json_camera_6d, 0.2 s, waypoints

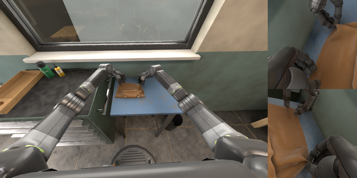R 65 -49 797, 0 66 75, -68 -55 49, 0, tips 18 43 123, 21 58 125, 4 47 125, -13 48 122, -27 50 110. L -106 -57 792, 0 66 75, -69 55 -48, 19, tips 15 -30 125, 21 -65 126, 4 -63 126, -12 -61 121, -28 -65 110. Base. Head -3 49. Camera 600, 0 -65 -76
{"right": {"position": [0.065, -0.049, 0.797], "rotation": [-0.736, 0.508, -0.447, -0.677, -0.552, 0.487], "gripper": 0.000, "thumb": [0.018, 0.043, 0.123], "index": [0.021, 0.058, 0.125], "middle": [0.004, 0.047, 0.125], "ring": [-0.013, 0.048, 0.122], "little": [-0.027, 0.050, 0.110]}, "left": {"position": [-0.106, -0.057, 0.792], "rotation": [0.727, 0.518, -0.452, -0.687, 0.548, -0.477], "gripper": 0.019, "thumb": [0.015, -0.030, 0.125], "index": [0.021, -0.065, 0.126], "middle": [0.004, -0.063, 0.126], "ring": [-0.012, -0.061, 0.121], "little": [-0.028, -0.065, 0.110]}, "base": [0.000, 0.000, 0.000], "head": [-0.052, 0.851]}

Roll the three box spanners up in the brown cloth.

{"right": {"position": [0.064, -0.048, 0.808], "rotation": [-0.736, 0.511, -0.443, -0.677, -0.556, 0.483], "gripper": 0.000, "thumb": [0.017, 0.054, 0.118], "index": [0.021, 0.052, 0.123], "middle": [0.004, 0.043, 0.123], "ring": [-0.013, 0.048, 0.122], "little": [-0.027, 0.051, 0.110]}, "left": {"position": [-0.106, -0.063, 0.795], "rotation": [0.727, 0.521, -0.447, -0.687, 0.551, -0.474], "gripper": 0.040, "thumb": [0.015, -0.020, 0.125], "index": [0.021, -0.073, 0.126], "middle": [0.004, -0.075, 0.125], "ring": [-0.012, -0.075, 0.121], "little": [-0.028, -0.076, 0.109]}, "base": [0.000, 0.000, 0.000], "head": [-0.051, 0.851]}
